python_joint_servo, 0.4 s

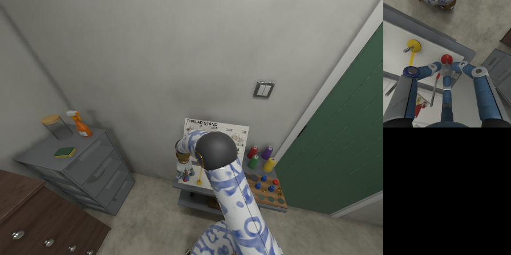R joints -49 40 -5 101 5 40 -48, 394 337 69, -1 -1 -100, 0 100 -1, 23, tips 0 -21 147, 17 9 146, -16 9 145. Torso joints 550. Base. Camera 21 177 784, 73 23 -65, 30 -95 0
arm.servo_j([-0.848, 0.694, -0.079, 1.758, 0.080, 0.703, -0.846])
arm.gripper.move(0.023)
arm.move_thumb(0.000, -0.021, 0.147)
arm.move_index(0.017, 0.009, 0.146)
arm.move_middle(-0.016, 0.009, 0.145)
torso.move(0.550)
base.move(0.000, 0.000, 0.000)

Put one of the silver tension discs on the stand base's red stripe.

arm.servo_j([-0.850, 0.701, -0.077, 1.760, 0.080, 0.694, -0.844])
arm.gripper.move(0.007)
arm.move_thumb(0.000, -0.007, 0.140)
arm.move_index(0.005, -0.002, 0.140)
arm.move_middle(-0.008, 0.000, 0.140)
